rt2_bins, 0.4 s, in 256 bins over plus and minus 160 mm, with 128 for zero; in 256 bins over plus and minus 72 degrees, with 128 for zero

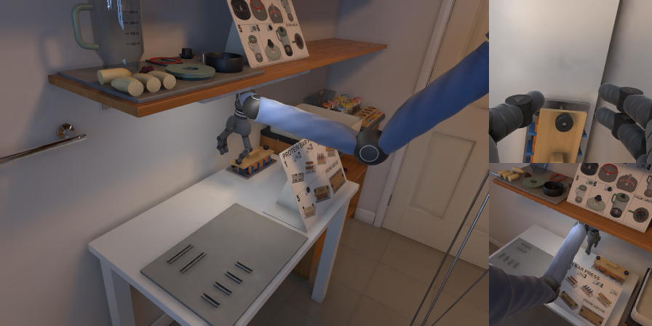R 923 -438 134, 17 -2 -98, 96 -21 17, 60, tips 0 -42 176, 15 41 178, -15 41 178. Base. Camera 523 737 732, 25 -85 -46, -95 -31 6

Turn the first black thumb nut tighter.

0 139 180 128 126 113 128 154 128 128 128 128 127 128 128 128 128 128 128 128
